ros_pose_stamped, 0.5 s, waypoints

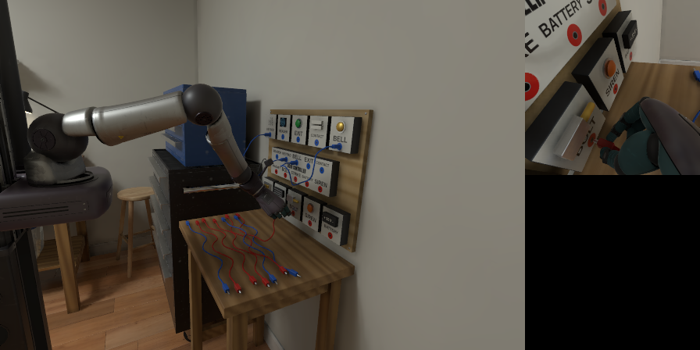R 732 8 92, 69 27 -67, 14 -96 -25, 1, tips 16 36 124, 16 59 125, 7 45 63, -10 43 56, -22 42 51. Base. Camera 200 -785 456, 46 86 -23, 89 -46 4
pose: {position: {x: 0.7325, y: 0.0081, z: 0.0917}, orientation: {x: -0.913, y: -0.018, z: -0.381, w: 0.143}}
gripper: {position: 0.0009}
thumb: {thumb_x: 0.0160, thumb_y: 0.0360, thumb_z: 0.1244}
index: {index_x: 0.0157, index_y: 0.0588, index_z: 0.1250}
middle: {middle_x: 0.0069, middle_y: 0.0450, middle_z: 0.0630}
ring: {ring_x: -0.0099, ring_y: 0.0430, ring_z: 0.0558}
little: {little_x: -0.0217, little_y: 0.0415, little_z: 0.0511}
base: {forward: 0.0000, left: 0.0000, turn_left: 0.000}

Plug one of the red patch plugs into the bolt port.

pose: {position: {x: 0.7405, y: 0.0095, z: 0.0879}, orientation: {x: -0.912, y: -0.019, z: -0.384, w: 0.143}}
gripper: {position: 0.0005}
thumb: {thumb_x: 0.0166, thumb_y: 0.0444, thumb_z: 0.1215}
index: {index_x: 0.0169, index_y: 0.0504, index_z: 0.1227}
middle: {middle_x: 0.0069, middle_y: 0.0450, middle_z: 0.0629}
ring: {ring_x: -0.0103, ring_y: 0.0425, ring_z: 0.0560}
little: {little_x: -0.0211, little_y: 0.0407, little_z: 0.0516}
base: {forward: -0.0001, left: 0.0000, turn_left: 0.000}
